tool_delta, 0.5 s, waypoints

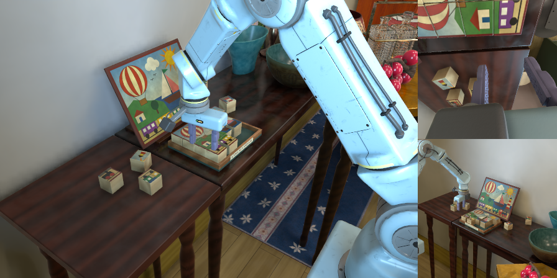R -27 503 729, 0 100 -1, 89 0 -45, 48. Base. Camera 595, 1 57 82, 100 -1 0

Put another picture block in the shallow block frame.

R441467504500500624500 B500500500
